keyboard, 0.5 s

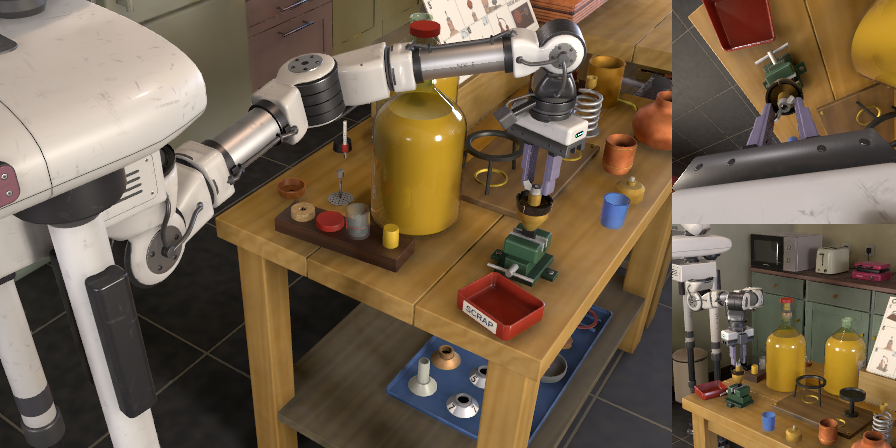R 313 632 1045, 0 100 0, -64 0 77, 29. Base. Camera 802, -1 56 83, 100 1 0

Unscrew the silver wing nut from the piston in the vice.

> q24 z27
